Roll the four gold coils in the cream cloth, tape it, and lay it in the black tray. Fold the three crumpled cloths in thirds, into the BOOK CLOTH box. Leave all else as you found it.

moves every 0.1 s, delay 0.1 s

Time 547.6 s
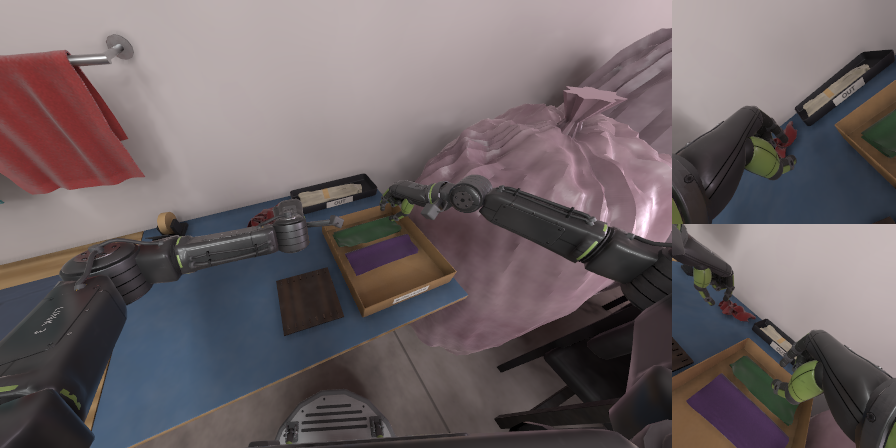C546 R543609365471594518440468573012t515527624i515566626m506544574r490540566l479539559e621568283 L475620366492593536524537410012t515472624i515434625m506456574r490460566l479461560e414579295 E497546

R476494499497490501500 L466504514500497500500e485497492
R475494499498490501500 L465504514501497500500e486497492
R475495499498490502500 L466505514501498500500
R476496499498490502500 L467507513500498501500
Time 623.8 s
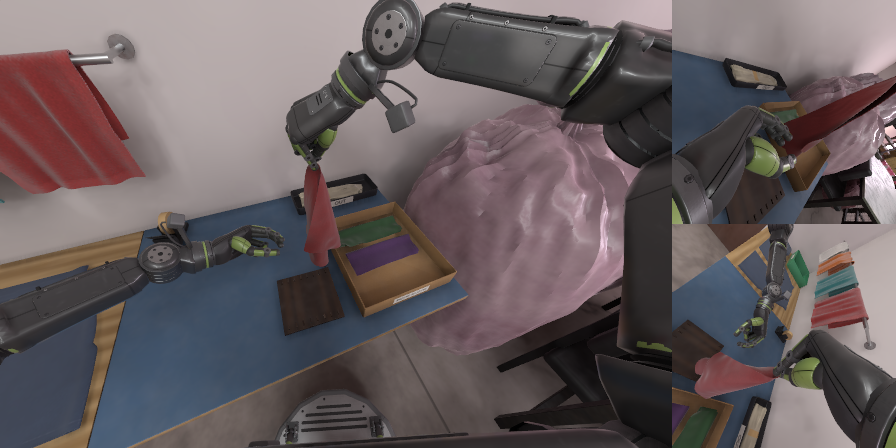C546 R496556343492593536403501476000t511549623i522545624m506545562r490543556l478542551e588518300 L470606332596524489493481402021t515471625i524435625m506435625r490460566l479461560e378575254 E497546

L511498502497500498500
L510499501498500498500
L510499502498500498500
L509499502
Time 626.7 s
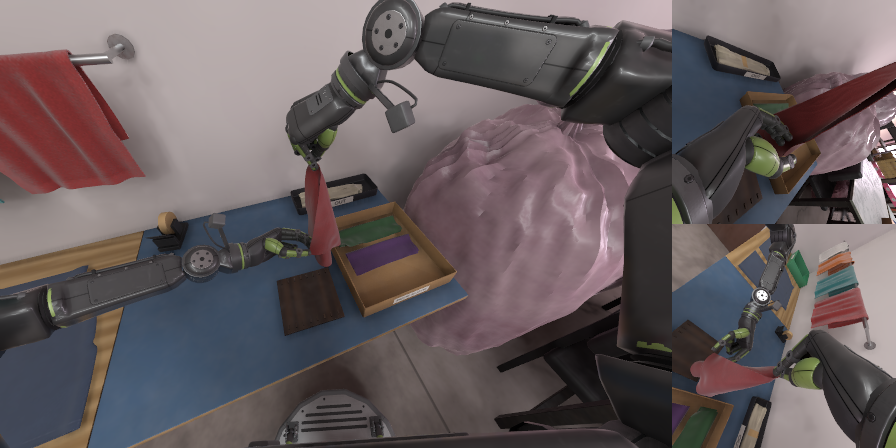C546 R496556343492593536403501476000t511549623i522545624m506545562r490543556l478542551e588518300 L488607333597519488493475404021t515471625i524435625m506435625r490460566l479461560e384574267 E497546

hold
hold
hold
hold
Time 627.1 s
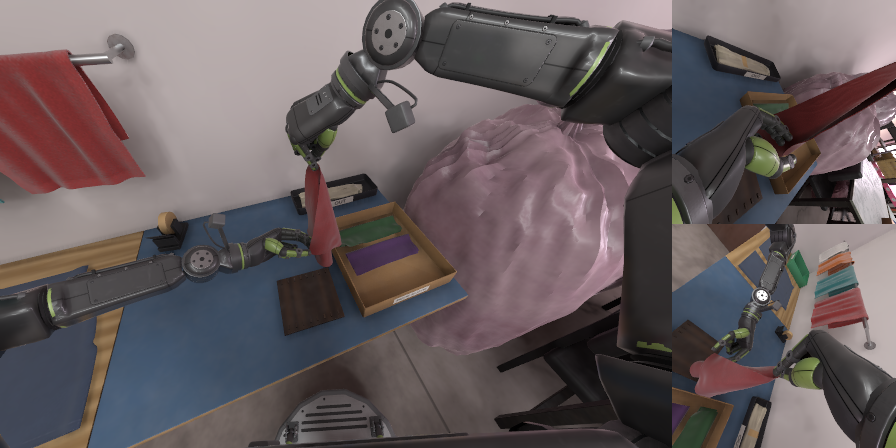C546 R496556343492593536403501476000t511549623i522545624m506545562r490543556l478542551e588518300 L488607333597519488493475404021t515471625i524435625m506435625r490460566l479461560e384574267 E497546

hold
hold
hold
hold
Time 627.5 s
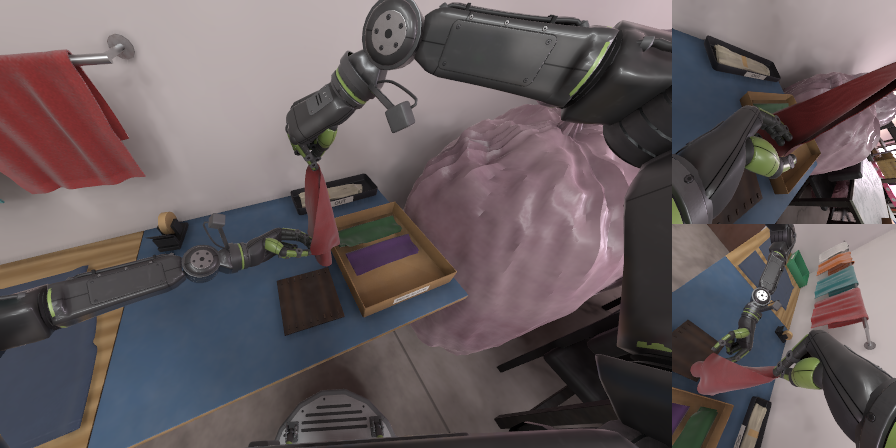C546 R496556343492593536403501476000t511549623i522545624m506545562r490543556l478542551e588518300 L488607333597519488493475404021t515471625i524435625m506435625r490460566l479461560e384574267 E497546

hold
hold
hold
hold
hold
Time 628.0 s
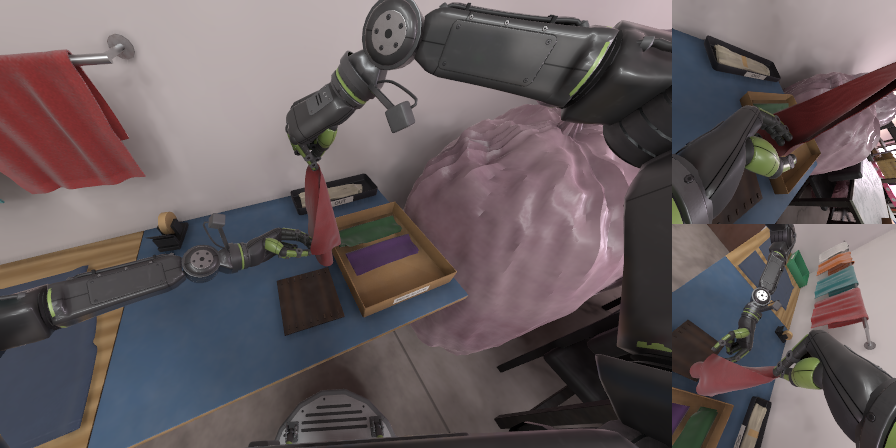C546 R496556343492593536403501476000t511549623i522545624m506545562r490543556l478542551e588518300 L488607333597519488493475404021t515471625i524435625m506435625r490460566l479461560e384574267 E497546

hold
hold
hold
hold
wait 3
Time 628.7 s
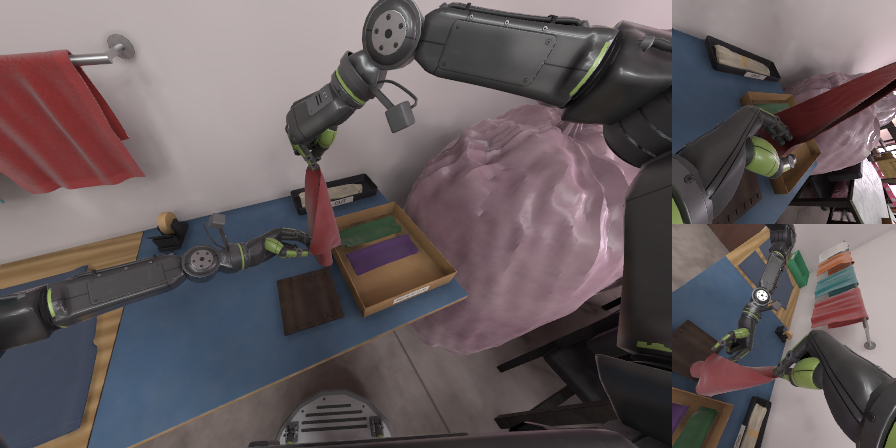C546 R496556343492593536403501476000t511549623i522545624m506545562r490543556l478542551e588518300 L488607333597519488493475404021t515471625i524435625m506435625r490460566l479461560e384574267 E497546

hold
hold
L502499498500498500500
L502499497500496501500
L501499496500493501500
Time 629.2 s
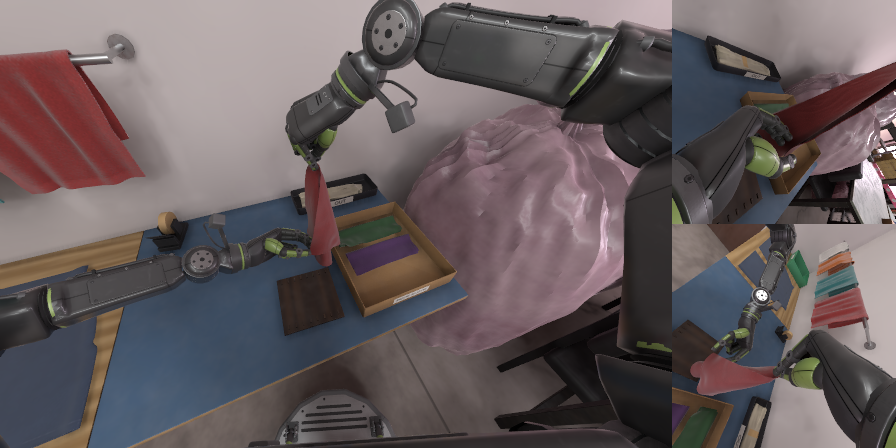C546 R496556343492593536403501476000t511549623i522545624m506545562r490543556l478542551e588518300 L488607332598519489494474404021t515471625i524435625m506435625r490460566l479461560e384574267 E497546

L501498496500491500500
L502499495500490500500
L502499495500490501500
L502499495500491501500
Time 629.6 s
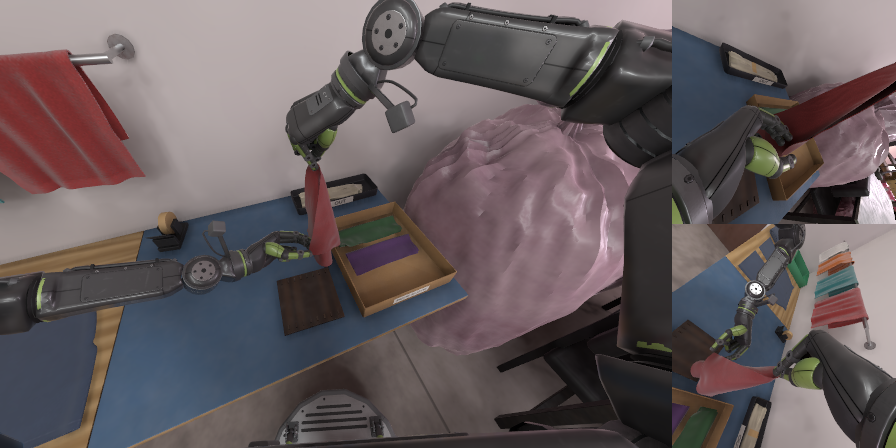C546 R496556343492593536403501476000t511549623i522545624m506545562r490543556l478542551e588518300 L488607331598519501506474404021t515471625i524435625m506435625r490460566l479461560e384564271 E497546

L502499496500491501500
L501499496500492500500
L501499496500495500500
L501499497500498500500
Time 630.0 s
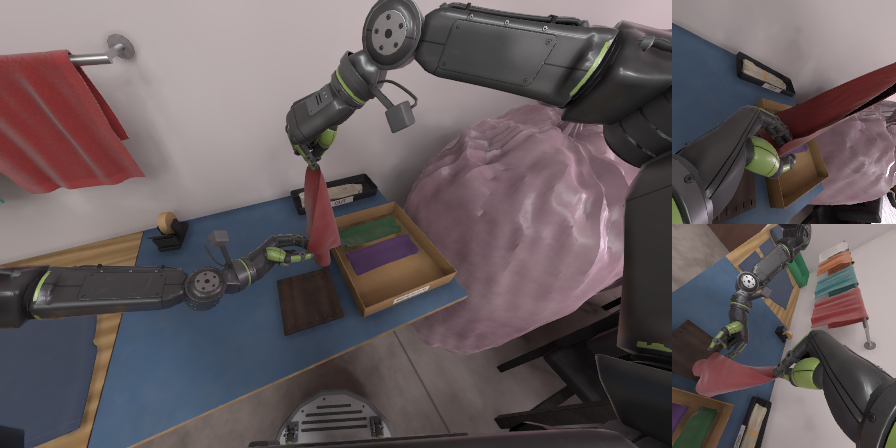C546 R496556343492593536403501476000t511549623i522545624m506545562r490543556l478542551e588518300 L488607331597519514519474405021t515471625i524435625m506435625r490460566l479461560e385560274 E497546

hold
hold
hold
hold
hold
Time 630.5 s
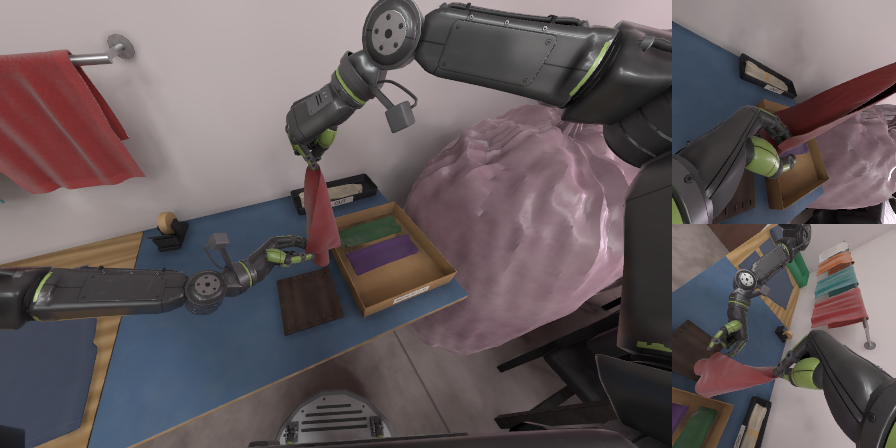C546 R496556343492593536403501476000t511549623i522545624m506545562r490543556l478542551e588518300 L488607330597519516521474406021t515471625i524435625m506435625r490460566l479461560e385561274 E497546

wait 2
L501498501t500495500i500505500m500505500
L501497502501499500500
L501497501t500495500i500505500m500505500
L501498500t500495500i500505500m500505500
Lt500495500i500505500m500505500
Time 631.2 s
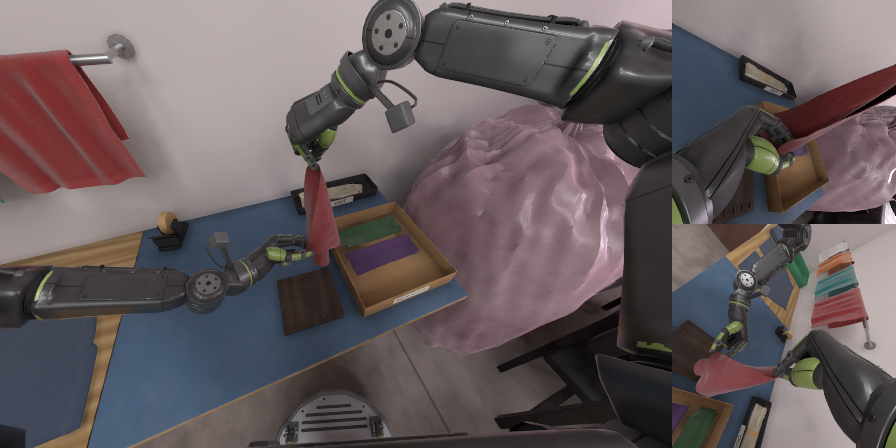C546 R496556343492593536403501476000t511549623i522545624m506545562r490543556l478542551e588518300 L489607331597519517521475406011t515466625i524440625m506440625r490460566l479461560e386560275 E497546

Lt500495500i500506500m500505500
Lt499495500i500506500m500506500
Lt499495500i500505500m500505500
Lt500494498i499504499m500504499r500500499
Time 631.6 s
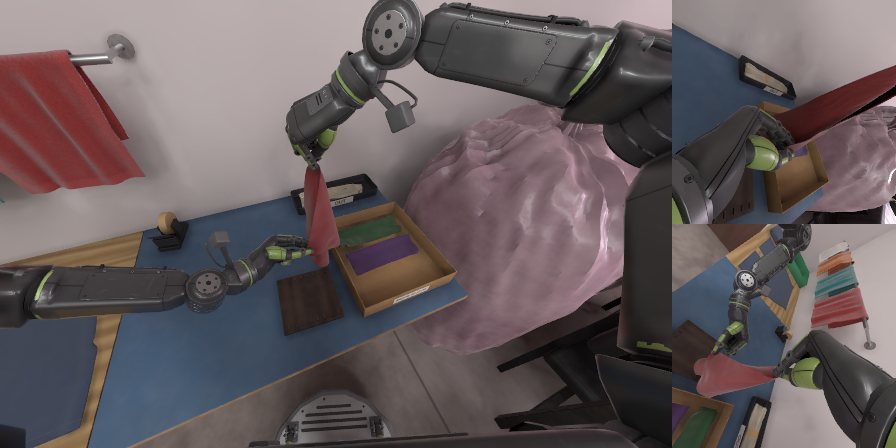C546 R496556343492593536403501476000t511549623i522545624m506545562r490543556l478542551e588518300 L489607331597519517521475406000t515461625i524446626m506446626r490460566l479461560e386560275 E497546

Lt501487495i498507497m499507496r500500497l500500497
Lt502482493i497509496m499509495
Lr500500497
Lr500500497l501500498
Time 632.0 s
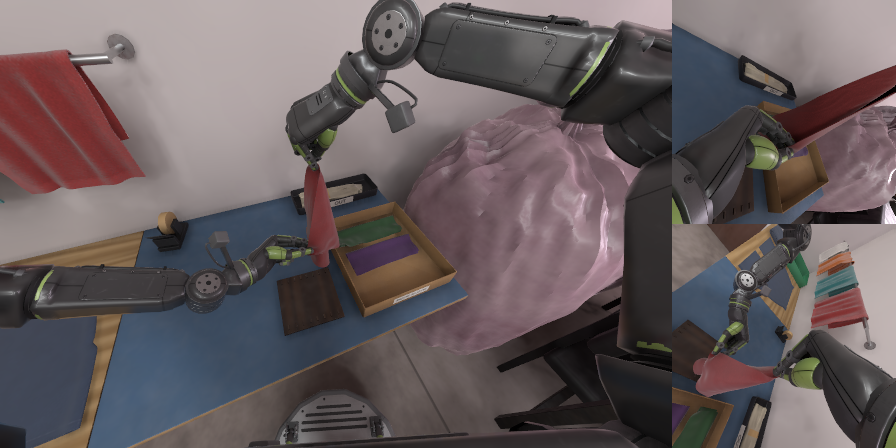C546 R496556343492593536403501476000t511549623i522545624m506545562r490543556l478542551e588518300 L489607331597519517521475406000t515459624i524448626m506449625r490460564l479461557e386560275 E497546

Lr500500497l501499498
Lr500500497l501499498
Lr500500497l500500498
Ll500500498
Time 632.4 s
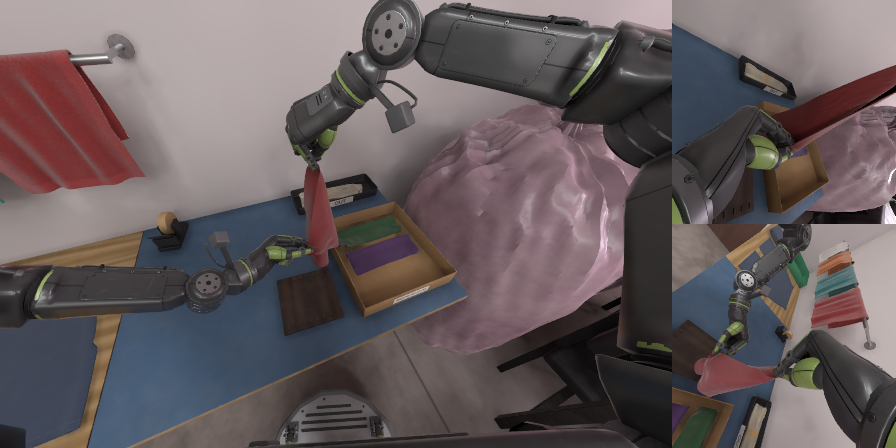C546 R496556343492593536403501476000t511549623i522545624m506545562r490543556l478542551e588518300 L489607331597519517521475406000t515459624i523448626m506449625r490460561l479460555e386560275 E497546

Lr500499497l500500498
Ll500499498
R503499500500503500500 L500498500500503500500
R504499500499507500500 L498497502500507500500r499499499l500499499
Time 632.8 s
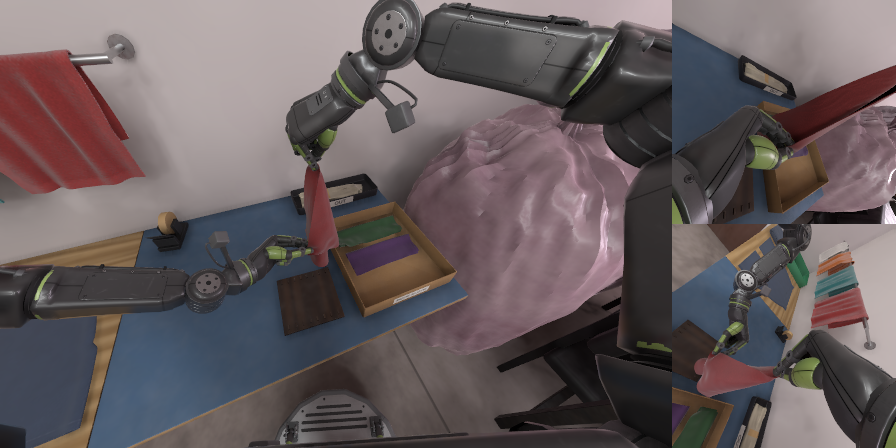C546 R496556343492593536403501476000t511549623i522545624m506545562r490543556l478542551e588518300 L489607331597519516521475405000t515459624i523448626m506449625r490459557l479459552e386560275 E497546

R505499501499509500500 L497496503500509501500l500499499
R505499501499509500500 L497495504500510501500r500499499
R507499502499511500500 L497494504500512501500r500498499
R507500502498513500500 L496495505500513501500
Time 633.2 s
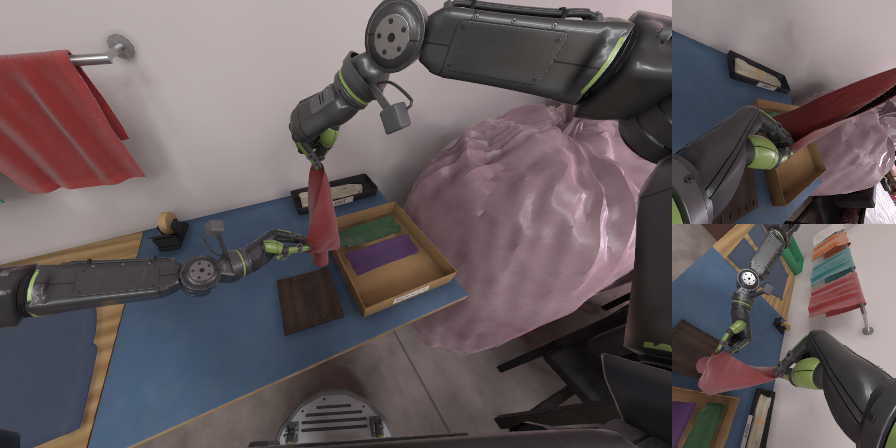C546 R498556344497593535401501489000t511549623i522545624m506545562r490543556l478542551e589516299 L487605333598520503508475403000t515458624i523448626m506449625r490458556l478458551e384560272 E497546

R507500503497514499500e498487493 L495494506500514502500
R507500503497516499500 L493493506501516503500
R507500503497517499500 L492491506502517504500e504519499
R507502503496518499500 L493489506502517504500
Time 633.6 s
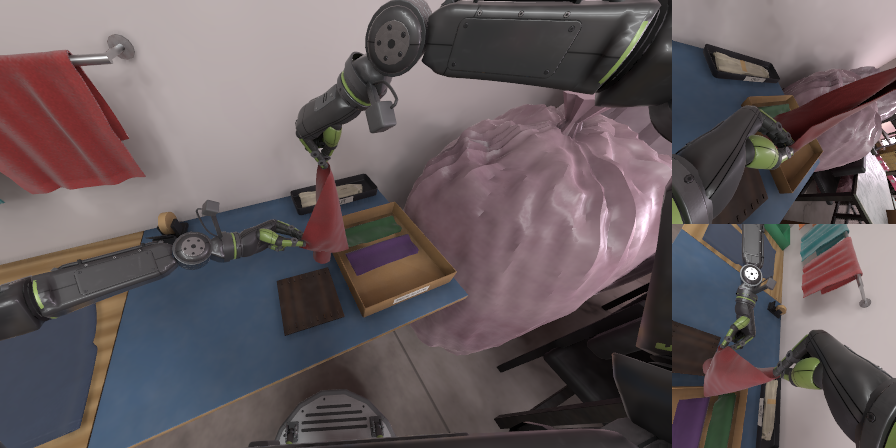C546 R501557345505595531401501512000t511549623i522545624m506545562r490543556l478542551e589511296 L484604335595524481487475404000t515458624i523448626m506449625r490457556l478458551e383571267 E497546

R508502504496519500500 L494486506503516505500
R507502504495519500500 L494487505503515506500
R506502503495518499500e489488495 L494487504504513507500
R505503502495518499500e488488496 L493486503505511508500
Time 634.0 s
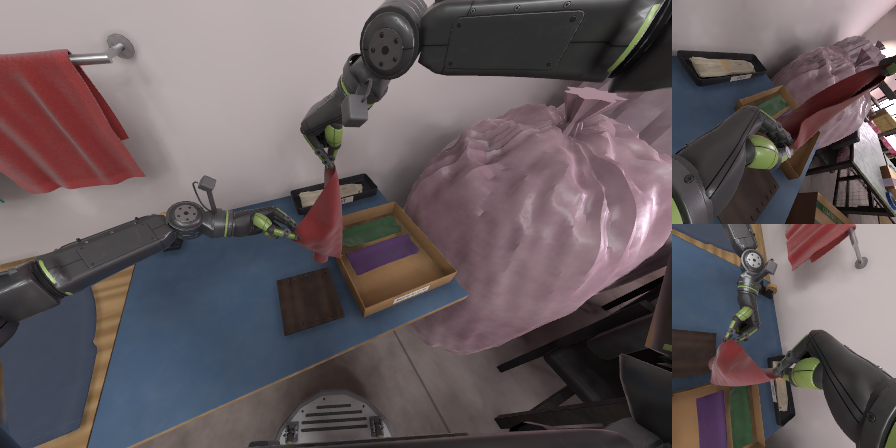C546 R504558347513597521408504538000t511549623i522545624m506545562r490543556l478542551e587506293 L480599337586533461468477408000t515458624i523448626m506449625r490457556l478458551e385572271 E497546

R504503502495517500500e489491497 L493486502506509509500
R504503502495517500500e488492498 L492485502507508510500
R505504502494517500500e487494499 L492484501508507510500
R504504502494517500500 L492482501508507511500
